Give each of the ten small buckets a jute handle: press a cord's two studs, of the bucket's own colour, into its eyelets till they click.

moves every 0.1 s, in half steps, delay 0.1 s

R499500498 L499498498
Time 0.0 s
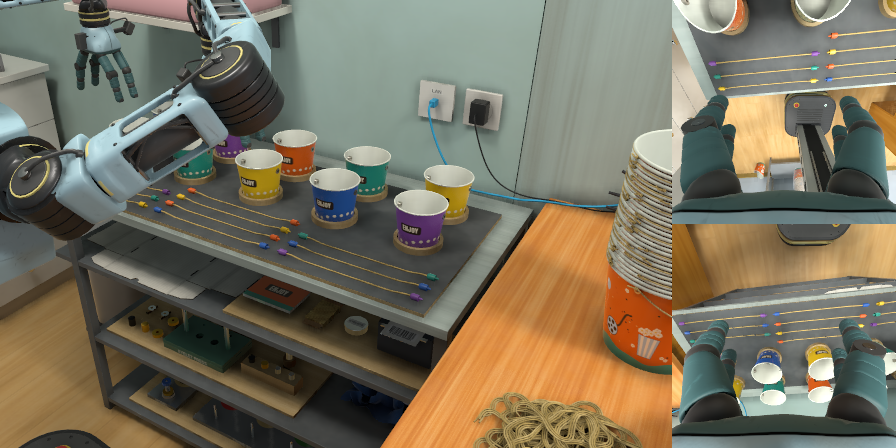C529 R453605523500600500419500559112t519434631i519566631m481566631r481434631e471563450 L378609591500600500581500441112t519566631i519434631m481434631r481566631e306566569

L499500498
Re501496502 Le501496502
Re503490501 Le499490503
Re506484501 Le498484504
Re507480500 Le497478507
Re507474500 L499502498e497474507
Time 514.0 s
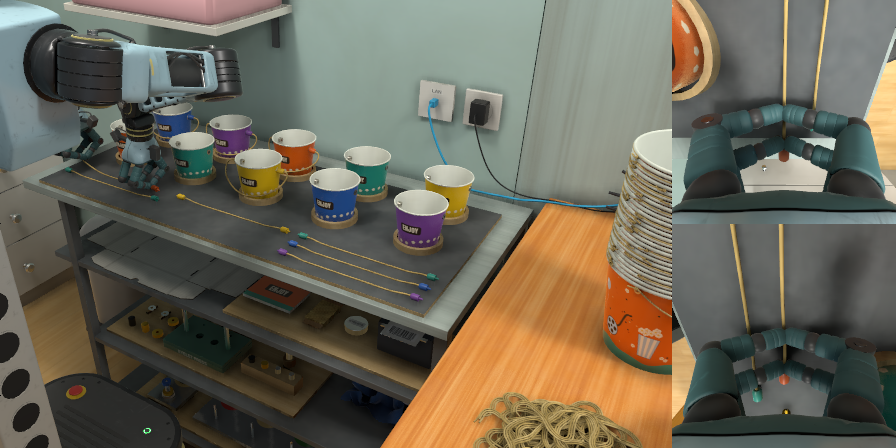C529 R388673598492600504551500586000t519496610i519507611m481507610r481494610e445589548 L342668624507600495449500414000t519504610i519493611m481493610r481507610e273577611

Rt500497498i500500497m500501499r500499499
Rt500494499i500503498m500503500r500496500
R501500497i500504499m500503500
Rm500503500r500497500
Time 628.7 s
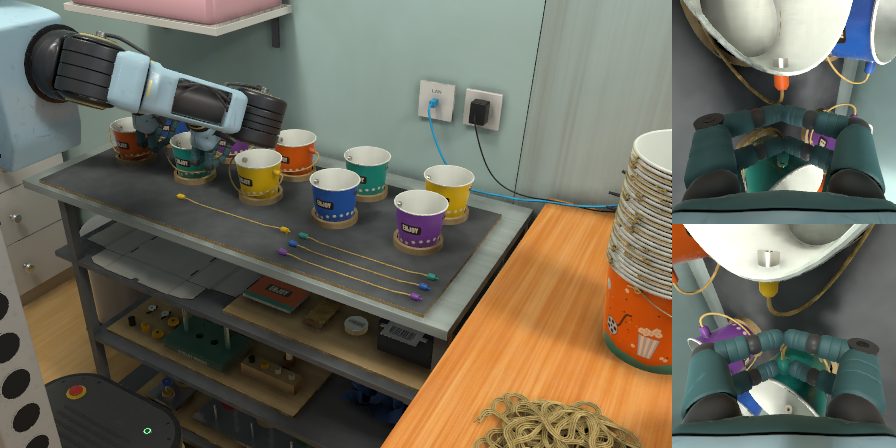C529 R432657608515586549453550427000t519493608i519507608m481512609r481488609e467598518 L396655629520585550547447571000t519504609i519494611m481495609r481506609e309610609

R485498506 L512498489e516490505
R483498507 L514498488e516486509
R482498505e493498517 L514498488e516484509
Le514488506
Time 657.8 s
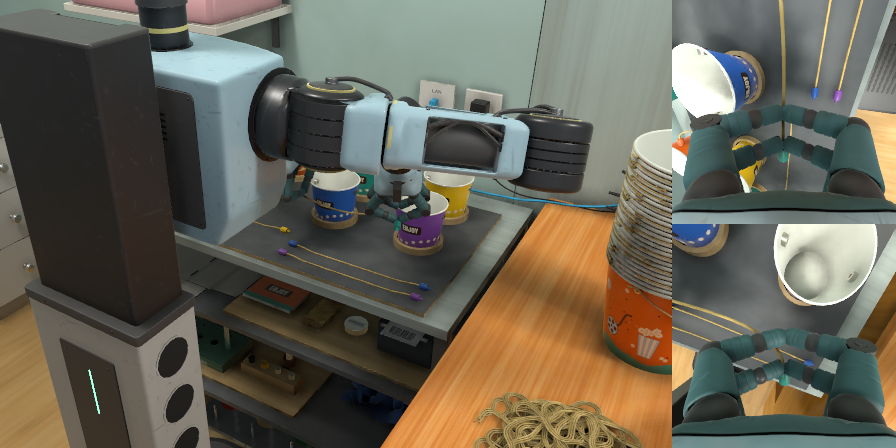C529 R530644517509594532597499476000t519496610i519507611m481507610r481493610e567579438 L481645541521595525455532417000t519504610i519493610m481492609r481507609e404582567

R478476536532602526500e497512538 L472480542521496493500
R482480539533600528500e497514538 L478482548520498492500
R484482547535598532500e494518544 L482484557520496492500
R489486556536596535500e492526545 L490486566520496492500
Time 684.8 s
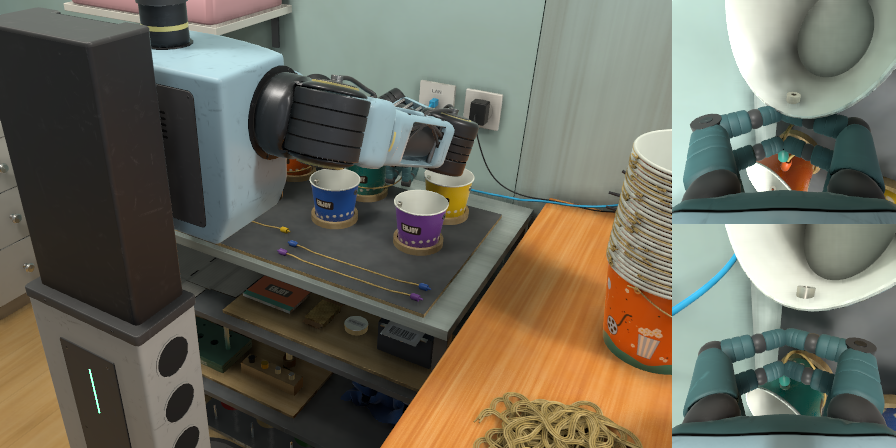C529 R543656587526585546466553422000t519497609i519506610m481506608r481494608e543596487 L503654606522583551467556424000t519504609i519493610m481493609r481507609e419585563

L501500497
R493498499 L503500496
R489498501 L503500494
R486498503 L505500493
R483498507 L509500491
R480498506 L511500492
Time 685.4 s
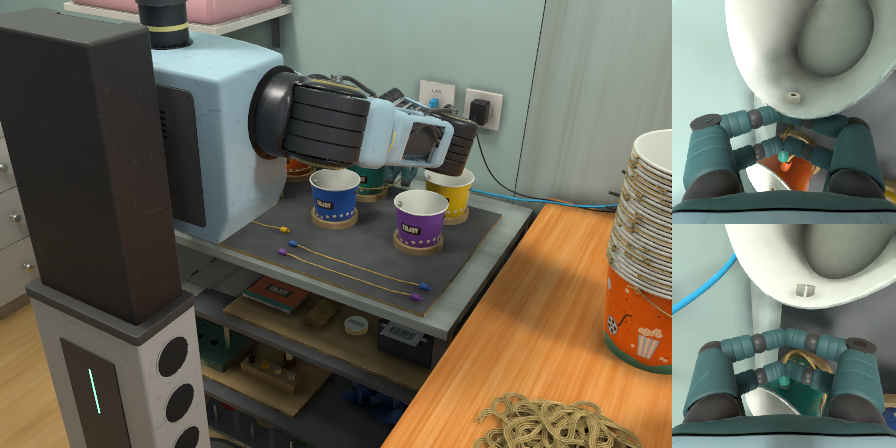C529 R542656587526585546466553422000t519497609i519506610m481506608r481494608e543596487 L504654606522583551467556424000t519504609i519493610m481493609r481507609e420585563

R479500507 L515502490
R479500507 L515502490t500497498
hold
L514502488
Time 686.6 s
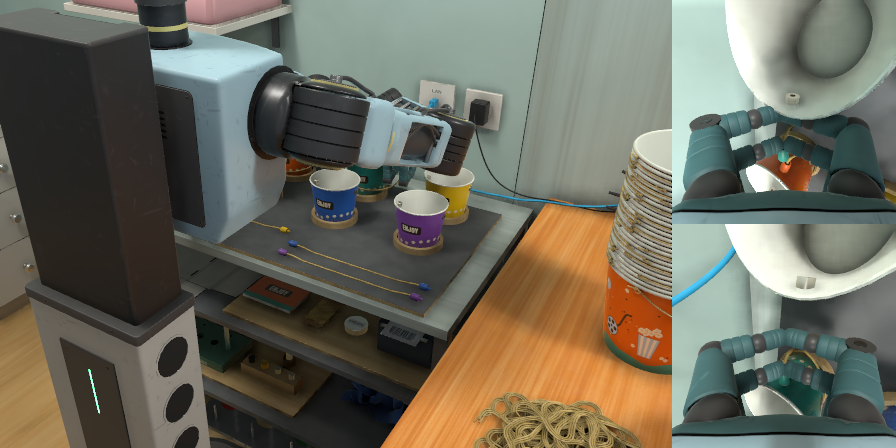C529 R541656587526585546466553422000t519497609i519506610m481506608r481494608e542596488 L504654606523583551468556423000t519503609i519493610m481493609r481507609e420585563

hold
hold
hold
hold
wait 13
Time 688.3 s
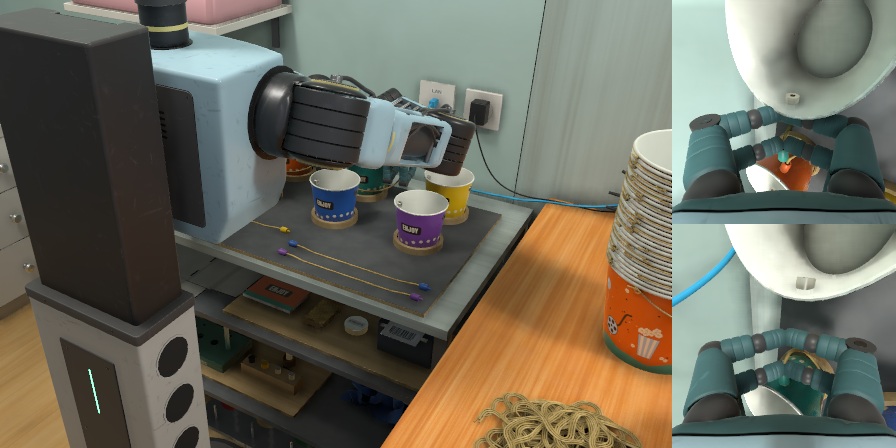C529 R541656587526585546466553422000t519497609i519506610m481506608r481494608e542596488 L504654606523583551468556424000t519503609i519493610m481493609r481507609e420585563

Li500507496
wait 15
R488498502 L507500492
R494498501t500509493i500486488m500489491r500511491 L503500496
R497498499t500504495i500491492m500494494r500506494 L497498499499498498500
R499498498500500500500t500494499i500502497m500504499r500496499 L493494504500496496500
Rt500488500i500510499m500510501r500489501 L487486509497492490500
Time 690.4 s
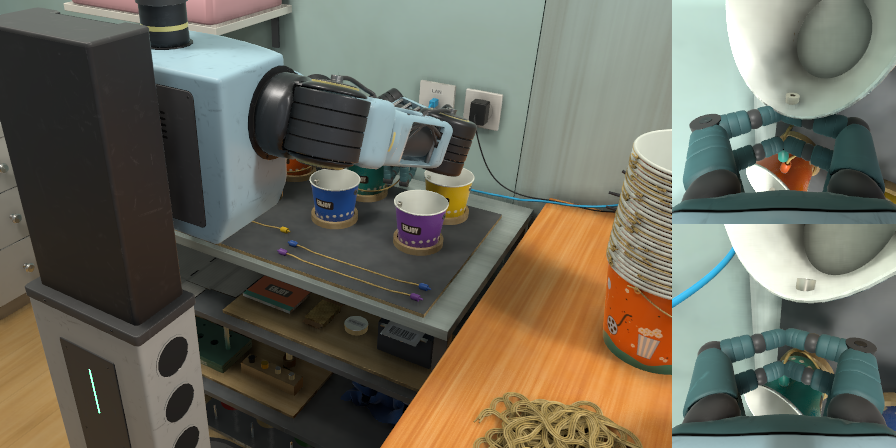C529 R542656587525585546466553422000t519496609i519506610m481506608r481494608e542596488 L504654606523583551468556423000t519503609i519493610m481493609r481507609e420585563

Rt500488500i500511500m500511501r500489501 L485476515496486484500
Ri500508501m500509501r500491501 L484470517492476477500t500497498i500506496m500504498
Rt500497500m500504500r500496500 L488470515491468473500i500507496
R496500497501502502500r500499500 L490472512488456468500
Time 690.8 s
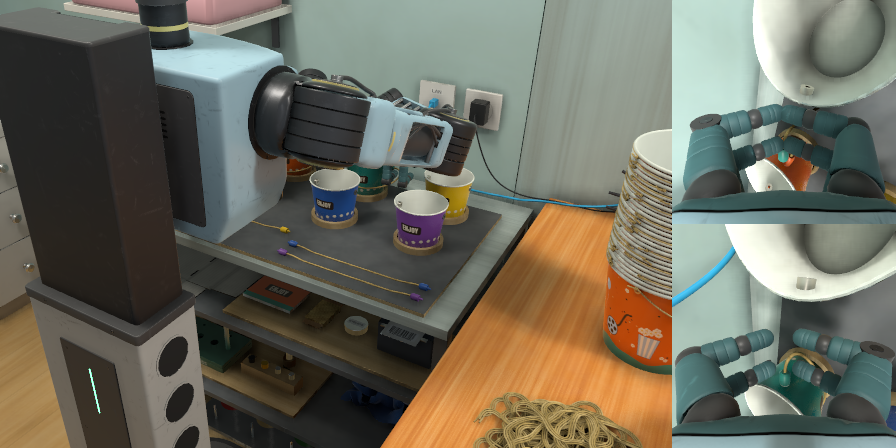C529 R541656587525585546466553422017t519483609i519516609m481517609r481483609e542596488 L502650609527582551483556419000t519504609i519493611m481493609r481507609e415584565

R495500498501502506500 L492476506485446463500
R491500500503502510500 L492480502481436456500
R488500502505502513500 L488482499478426450500
R486502503506502515500 L487482498475416443500
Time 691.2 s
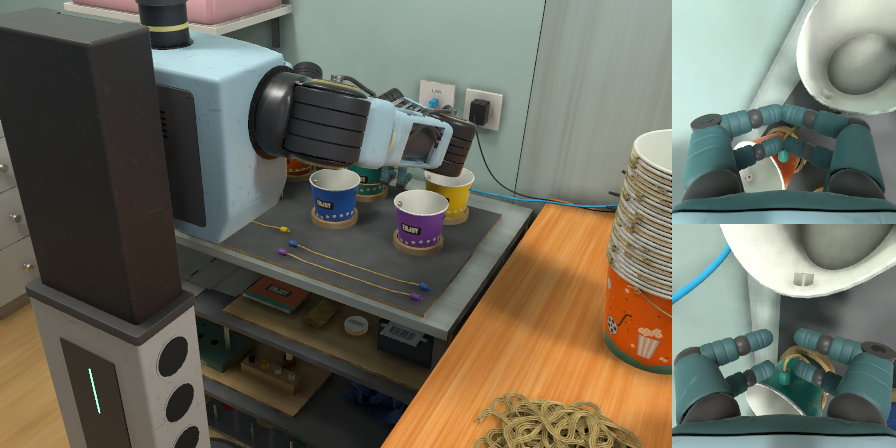C529 R540656588522585547463552423017t519483609i519517609m481517609r481483609e542596487 L501647610528581552522547414000t519504609i519493611m481493609r481507609e412585565

R484502504504502516500 L483484498473410440500
R486502503504502516500 L482486496469408437500
R486502503503502514500t500505500i500495500m500495500r500505500 L479490495469406437500
R489502501504502512500 L478494493469408437500
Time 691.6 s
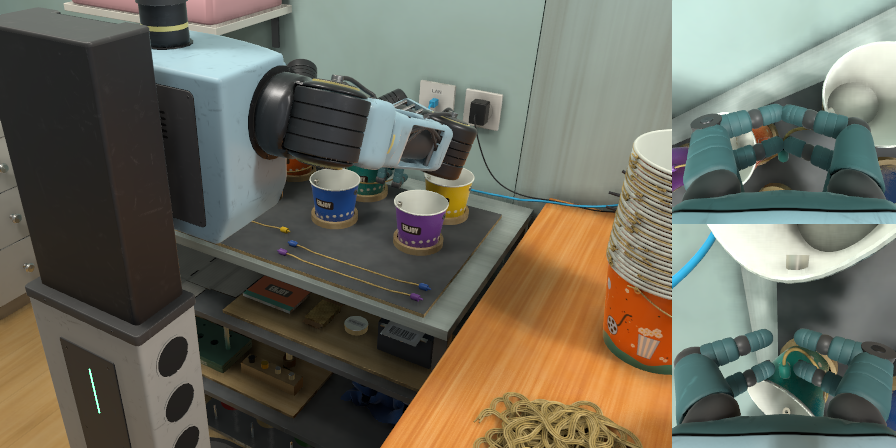C529 R538657589515586549457550425015t519484609i519516609m481517609r481484609e542597487 L498644609529580553572518433000t519504609i519493611m481493609r481507609e408589565

Rt500505500i500495500m500495500r500505500 L480498492468410440500
Rt500505500i500495500m500495500r500505500 L480502492469410442500
R497498499t500505500i500495500m500501500r500499500 L484504490468408443500
Rt500505500i500495500m500501500r500499500 L485508488468406443500
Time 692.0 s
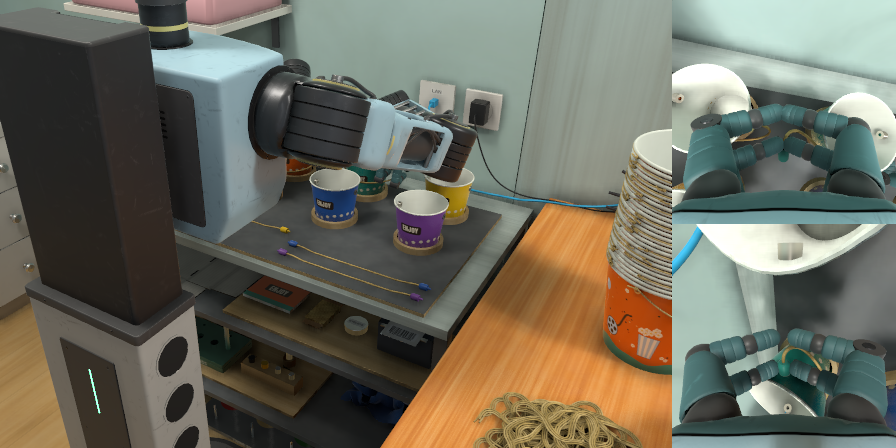C529 R537657589513586549455550425002t519491609i519509609m481513610r481487610e542598487 L496645608529579554595482476000t519504609i519493611m481493609r481507609e405594564

Rt500505500i500495500 L487512484466406443500
Rt500500499i500499498m500497498r500503498 L488514481468406447500
Rt500500498i500498497m500494497r500506497 L490516481469410451500
Rt500499499i500499498m500496498r500504498 L492518481474416455500
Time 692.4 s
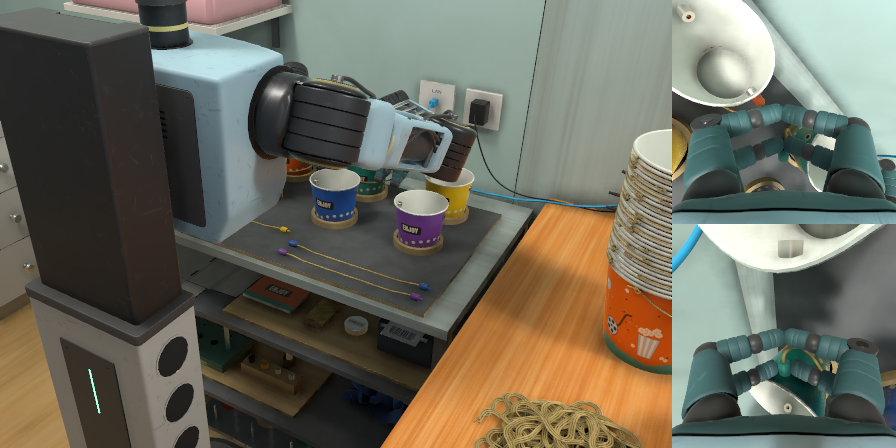C529 R537657589513586549455550425000t519493608i519507608m481513609r481488609e542598487 L494647606525581553585455529000t519504609i519493611m481493609r481507609e405600562

Rt500501499i500498498m500496498r500504498 L494520480478424462500
Rt500500499i500500499m500497499r500502499 L496520484482436471500
Rt500501499i500498498m500496497r500504497 L499520489485446476500e519514490
Rt500500501i500499500m500497499r500503499 L500524496487456484500e522502495
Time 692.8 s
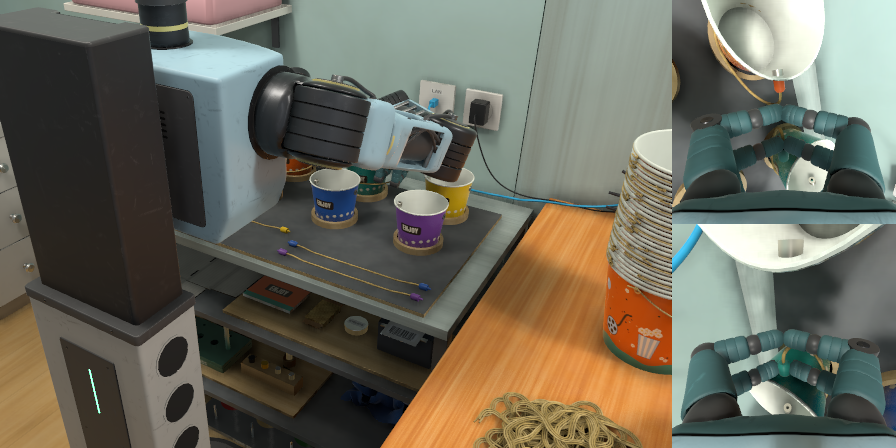C529 R537657589513586549455550425000t519493608i519507608m481512609r481488609e542598487 L493650604521583552558447562000t519504609i519493611m481493609r481507609e407605559

Rt500501500i500498499m500496498r500504498 L501526502489464488500e525498496
Rt500500501i500499500m500497499r500503499 L505524506492474493500e526494498
Rt500500499i500500499 L507520510495482496500e524492499
L513512516e528486501
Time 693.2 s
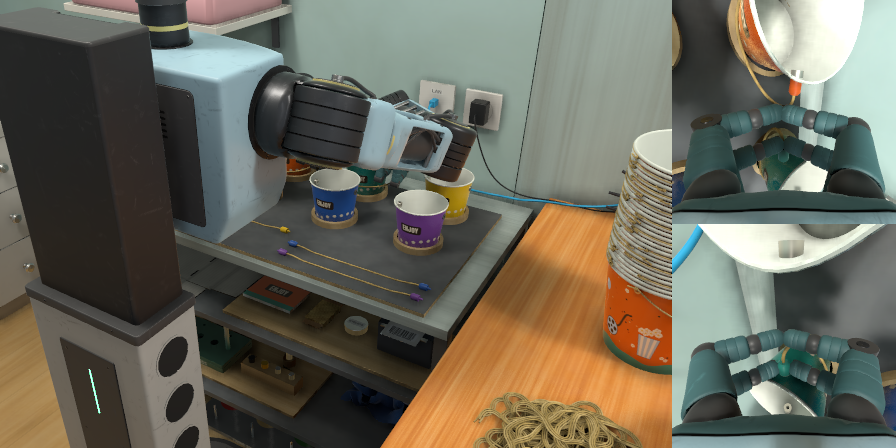C529 R537657589513586549455550425000t519493608i519507608m481512609r481488609e542598487 L494654605516584551543447573000t519504609i519493611m481493609r481507609e410604559

Rt500501499i500499499m500496498r500504498 L514508522e528484501
Ri500498499m500496497r500504497 L517502523e530484500
L516500521
Rt500500501i500499500m500497498r500502498
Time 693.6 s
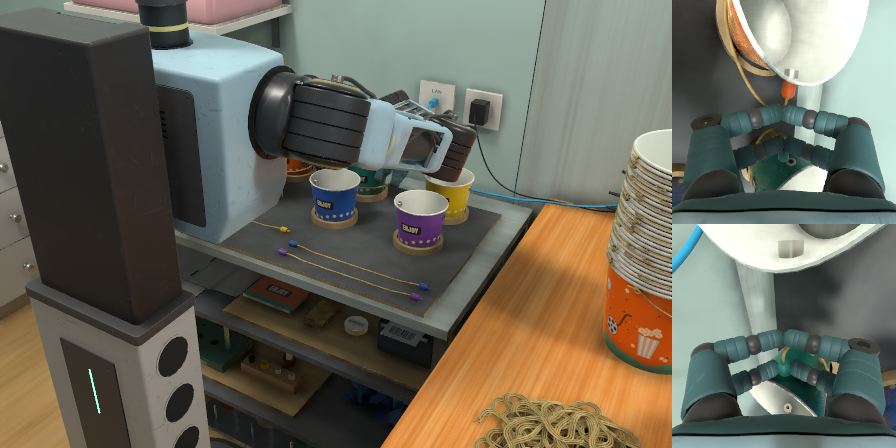C529 R537657589513586549455550425000t519493608i519507607m481512609r481488609e542598487 L496655608515585551542448574000t519504609i519493611m481493609r481507609e414602559

L504498507
hold
Rt500501499i500499499r500504498
Ri500498498m500496497r500505497
hold
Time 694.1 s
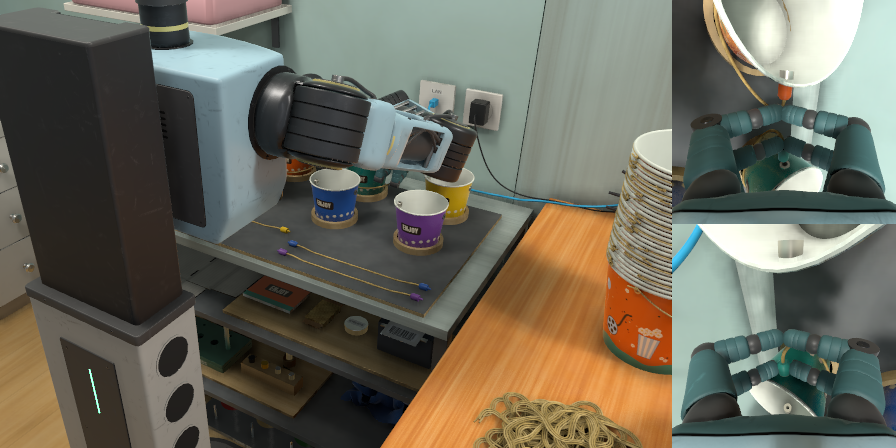C529 R537657589513586549455550425000t519493608i519507608m481512609r481488609e542598487 L497655609515584551542447574000t519504609i519493611m481493609r481507609e415602559

Ri500499500m500498499r500503499
Ri500500501
Ri500499500
Ri500500499
hold
Rm500497498
Ri500498499m500496498r500504498 L500498500
Rm500495497r500504497 L504498503501504502500
hold
Ri500499500m500497498r500502498 L503498501
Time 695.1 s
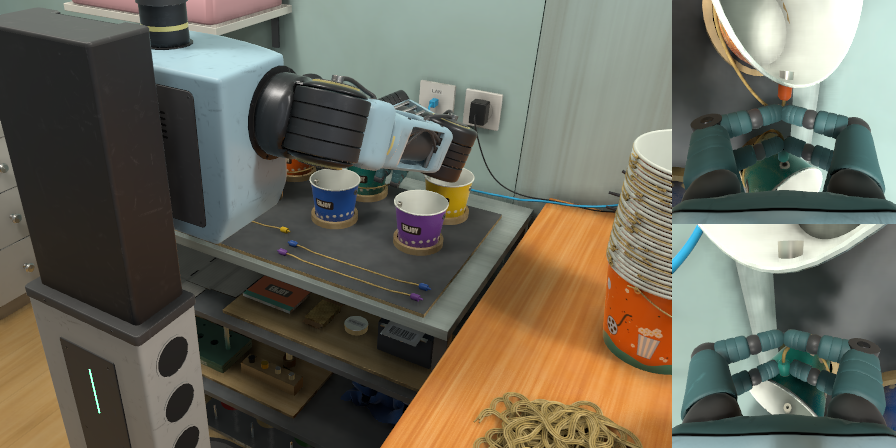C529 R537657589513586549455550425000t519493608i519507608m481512609r481488609e542598487 L497655610516584551543447574000t519504609i519493611m481493609r481507609e416601559

L502498499
hold
hold
L501498497
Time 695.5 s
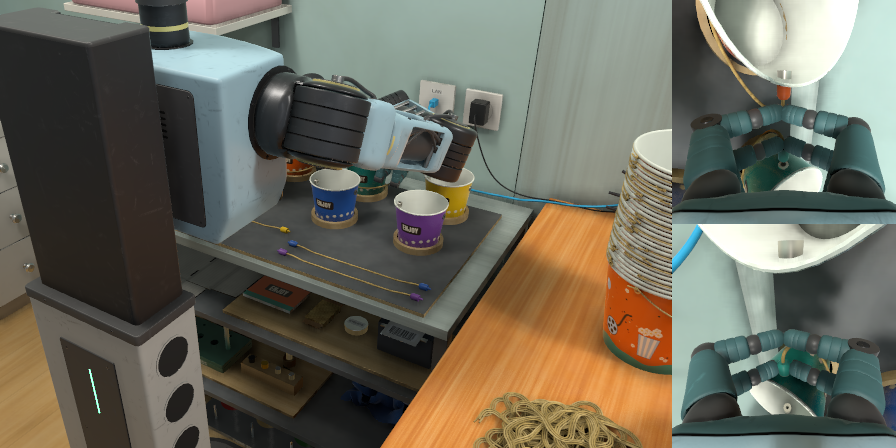C529 R537657589513586549455550425000t519493608i519507608m481512609r481487609e542598487 L498655610516584551543448573000t519504609i519493611m481493609r481507609e416601559

L503498496
L504498495
L506498495
L505498493
hold
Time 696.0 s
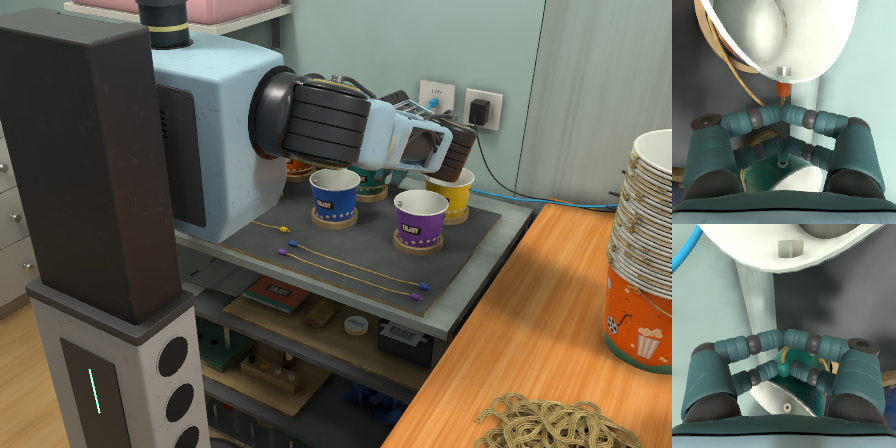C529 R537657589513586549455550425000t519493608i519507608m481512609r481487609e542598487 L498655610516584551543448573000t519504609i519493611m481493609r481507609e417601558

hold
hold
hold
L501500497500502500500t500494496i500510493m500507495r500493495
L502500499t500491493i500514488m500511491r500488491
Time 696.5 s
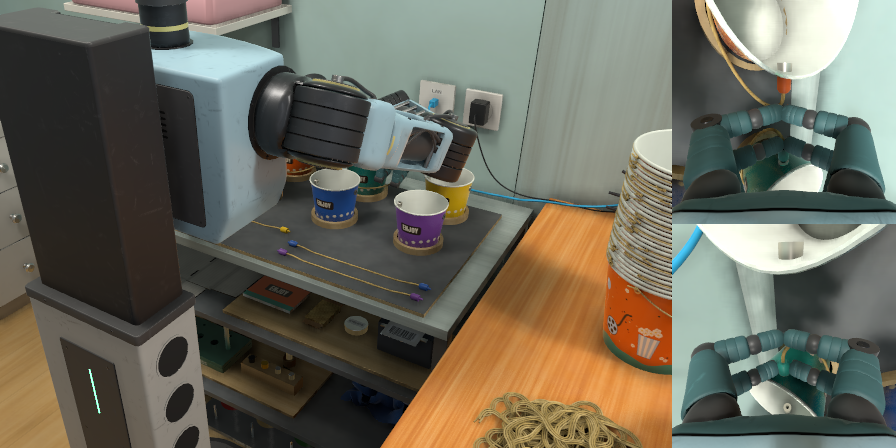C529 R537657589513586549455550425000t519493608i519507608m481512609r481487609e542598487 L499655609516584551543447573000t519504609i519493611m481493609r481507609e417601558

L504500498t500490492i500516486m500513489r500487489
R497498499
R496498500 L503498496
R494498501 L504498495
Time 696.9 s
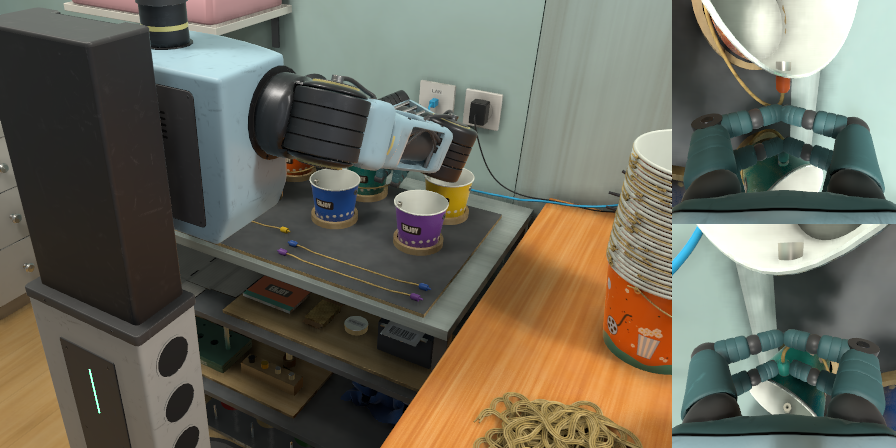C529 R537657589513586549455550425000t519493608i519507608m481512609r481487609e542598487 L499655609516584551544448573000t519503609i519493610m481494608r481505608e417601558

hold
R494498501 L503498494
R493498499r500503499 L503498494
Rt500503498i500495496m500492495r500508495
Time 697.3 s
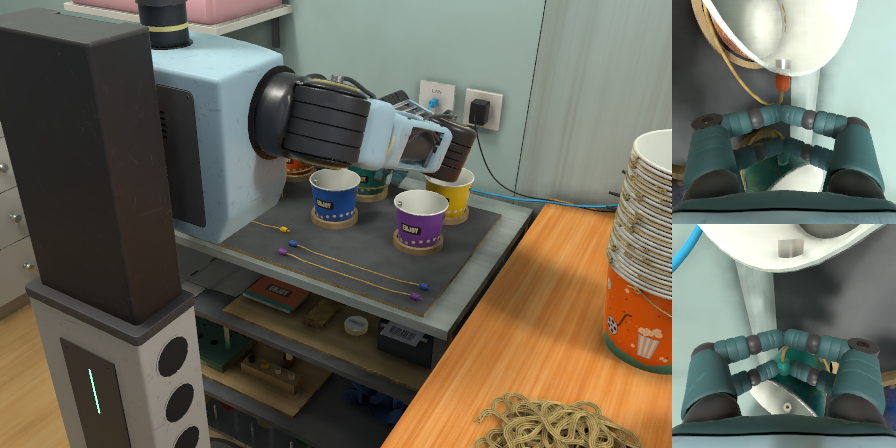C529 R537657589513586549455550426000t519493608i519507608m481512609r481487609e542598487 L499655609516584551544448573000t519503609i519493610m481494608r481505608e418601558

R493498499t500506495i500490492m500488491r500513491
Rt500507494i500489490m500486489r500515489 L504500495
R494498501t500507495i500490492m500486490
hold
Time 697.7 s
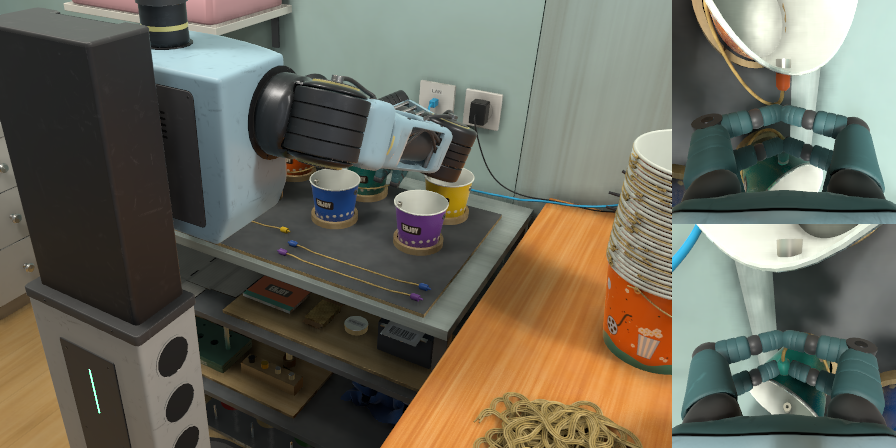C529 R537657589513586549455550426000t519494607i519505606m481511608r481489608e542598487 L499655609516584551544448573000t519503609i519493610m481494608r481505608e417601558

hold
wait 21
L505498493
R492498502
L509498491
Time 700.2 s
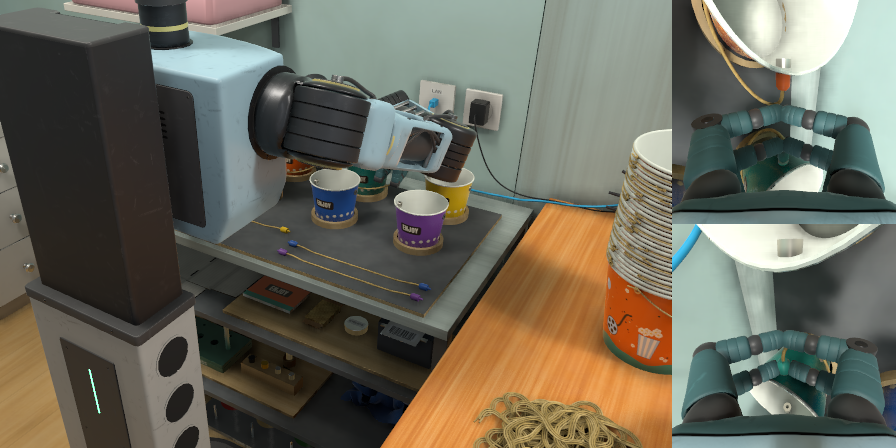C529 R537657589513586549455550426000t519495607i519505606m481511608r481489609e542598487 L499655609516584551544448573000t519503609i519493610m481494608r481505608e418601558

R489498501 L511498490
R488498502 L512498489
R486498503 L514498488r500488490
R485498506 L516498487m500512490
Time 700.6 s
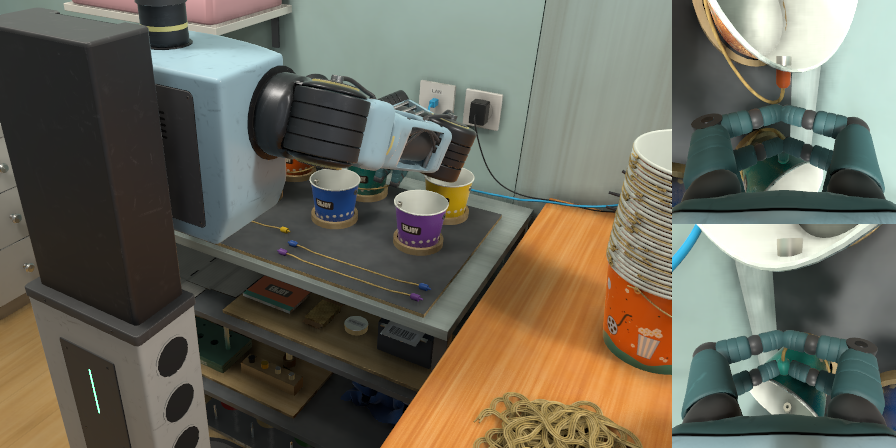C529 R537657589513586549455550426000t519495607i519505606m481511608r481489609e542598487 L500655609516585551544448573000t519503609i519493610m481494608r481505608e418601558

R483498507 L518498486
R480498506
L519500488
R480498506 L519500488
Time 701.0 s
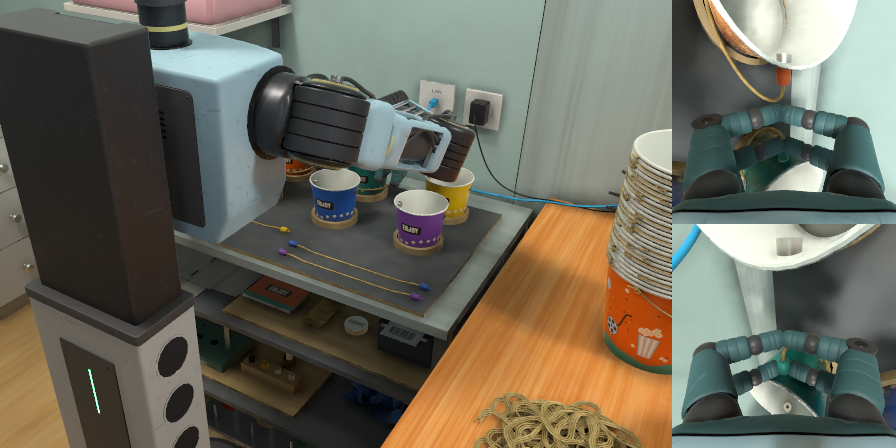C529 R537657589513586549455550426000t519495607i519505606m481511608r481489608e542598487 L500655608516585551544448573000t519503609i519493610m481494608r481505608e418601558

hold
L518500486
hold
hold
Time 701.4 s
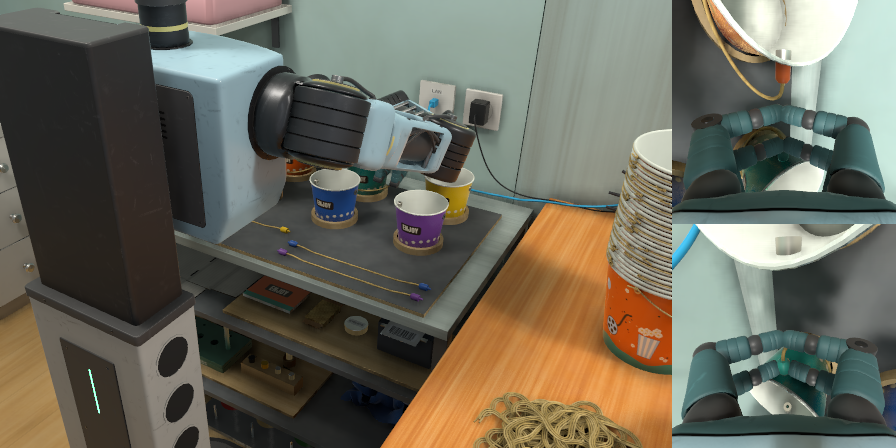C529 R537657589513586549455549426000t519495607i519505606m481511608r481489608e542598487 L501655608516585551544448573000t519503609i519493610m481494608r481505608e419601558

R480496506
hold
hold
hold
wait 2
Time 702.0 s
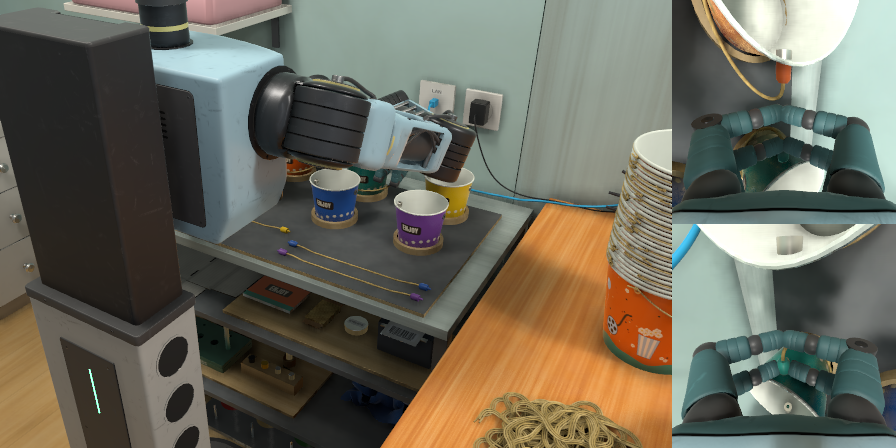C529 R537657589513586549455549426000t519495607i519505606m481511608r481489608e542598487 L501656608516585551544448573000t519503609i519493610m481494608r481505608e419601558

hold
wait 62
R484498504t500505496i500491493m500488491r500513490 L511496490t500492493i500514487m500511490r500489490
R488498502500500500500t500500499i500498497m500493495r500507495 L507496492t500499496i500507492m500505495r500496495
R493500499t500492501i500507501m500502499r500499499 L504498495t500508499i500497497m500496499r500505499
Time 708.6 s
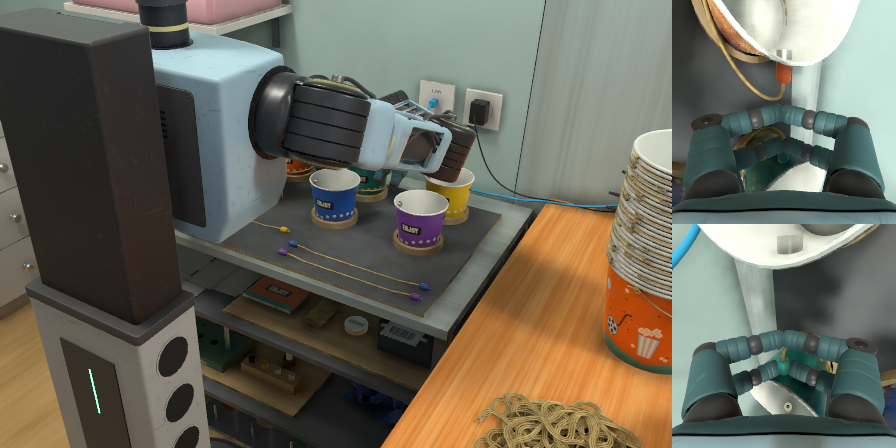C529 R537657589513586550455549426000t519494607i519505606m481511608r481489609e542598487 L501656608516585551544448573000t519504608i519493610m481493608r481506608e419601558

R498498496t500489502i500512503m500506501r500495501 L501498497t500512501i500491499m500491501r500510501
R505494493500500496500m500506501r500494501 L497494499499500498500m500491501r500510501
R513490486498500492500m500506501r500494501 L493492499500498496500m500492501r500508501
R519476481499502485500m500503501 L489482497497498490500m500497500r500504500
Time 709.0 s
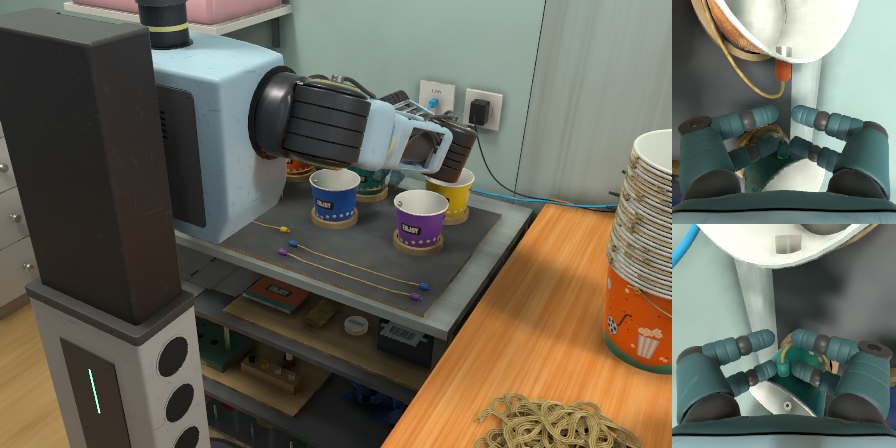C529 R537657589513586550455550426015t519484609i519515609m481516609r481484609e542598487 L501655608517585551544448573012t519515609i519486609m481485609r481515609e419601558

R520462474498502479500m500501500r500499500 L486472491497500486500r500501500
R518452466501502477500m500499500r500501500 L484462486500502482500m500501500r500499500
R509448457507500478500i500499500m500499500r500501500 L479456477504504482500
R492446434514500479500t500502499i500496498m500497498r500504498 L465450460514512484500
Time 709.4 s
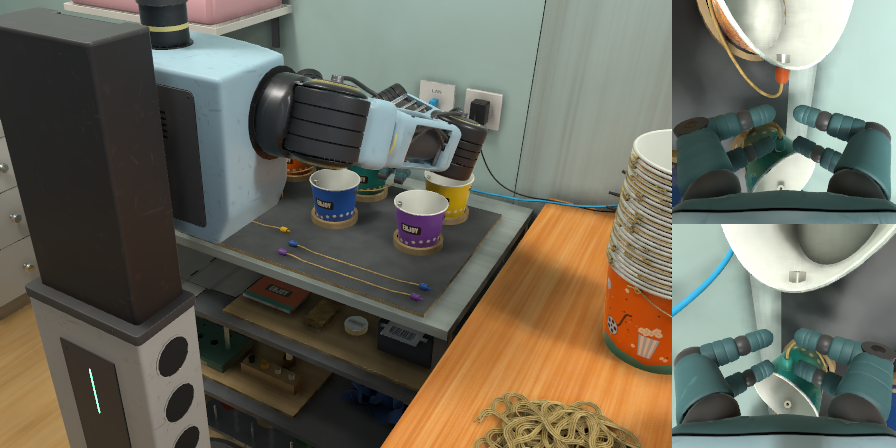C529 R540651584523583550461555426017t519483609i519517609m481517609r481482609e547595483 L499650607524583550539444573015t519516609i519485609m481484609r481516609e411602560

R473444410520498478500t500500501i500499500m500499500r500501500 L449448437522520486500
R457450387513488477500t500503499i500496498m500496498r500504498e557488420 L429450413523532497500
R445456373501474477500t500500501i500501501m500500501r500500501e552480423 L417456397520540512500
R440464364481454472500m500500501e546466433 L409464387515556533500
